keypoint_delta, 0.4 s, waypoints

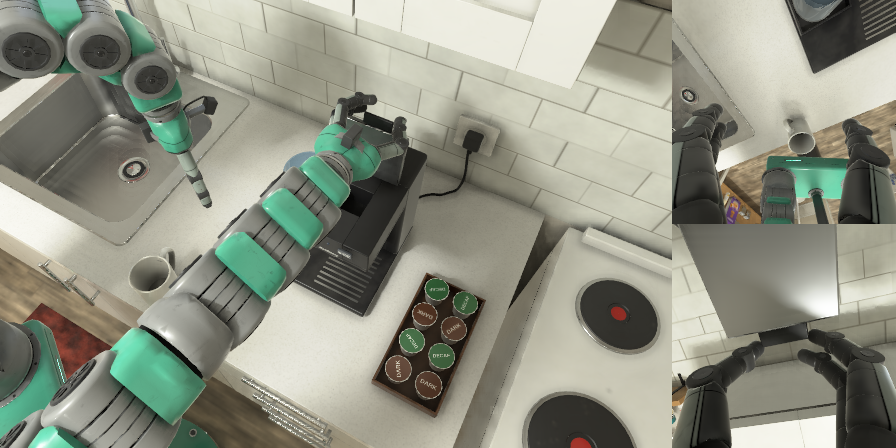R 59 557 540, 48 21 86, -85 -16 51, 42, tips 0 -31 145, 12 34 147, -12 22 145. L -272 692 543, 0 100 0, 51 0 -86, 126, tips 0 75 145, 12 -74 147, -12 -74 147. Camera 943, -1 85 53, 100 2 0

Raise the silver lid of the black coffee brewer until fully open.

R490482483521504487477495513t500486500i500514499m500520501 L500500500
